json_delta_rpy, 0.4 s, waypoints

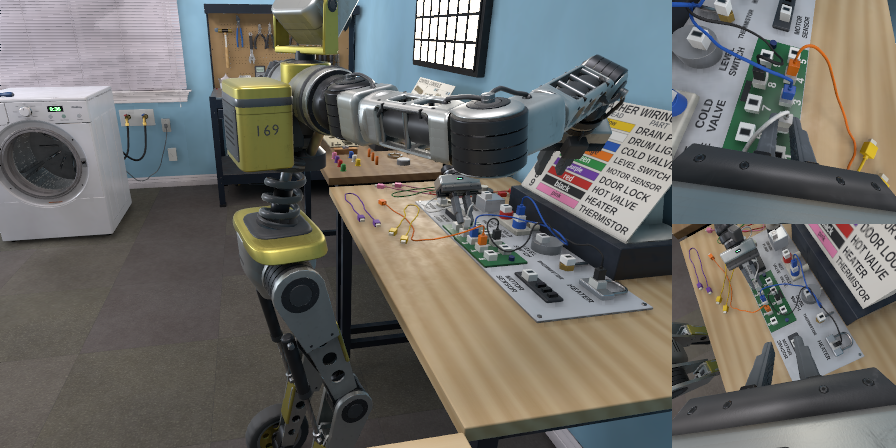R 414 -321 274, 26 52 -81, 90 -44 0, 28. L 461 -35 55, -13 -66 -74, -98 20 0, 17. Base. Camera -287 -957 515, 35 85 -39, 92 -38 0

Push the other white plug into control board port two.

{"right": {"position": {"x": 0.7, "y": -0.3, "z": -0.6}}, "left": {"position": {"x": -1.1, "y": -3.9, "z": -17.1}, "rotation": {"roll": 1.4, "pitch": -0.1, "yaw": 0.0}, "grip": 0.00}, "base": {"forward": 0.0, "left": -0.1, "turn_left": 0.0}}
